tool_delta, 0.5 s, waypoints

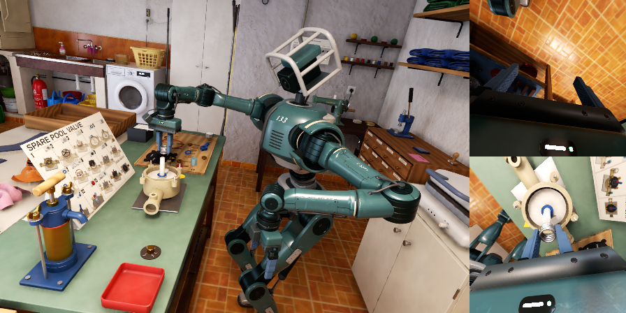R -217 414 1000, 1 100 1, -95 0 32, 30. L 148 584 652, 0 100 0, 27 0 -96, 110. Base. Camera 1437, 5 38 92, 99 -12 0

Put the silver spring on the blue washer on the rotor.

R513500500500501500488 L500500500500500500500 B499500500
